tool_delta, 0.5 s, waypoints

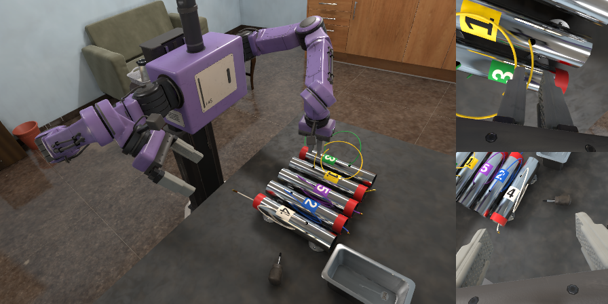R -139 429 440, 71 70 -7, -9 0 -100, 94. L 203 611 680, 7 99 12, -84 0 54, 18. Base. Camera 737, -9 65 75, 99 13 0

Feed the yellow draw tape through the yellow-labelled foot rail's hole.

R501498499500500500500 L476482465498542550540 B500500500
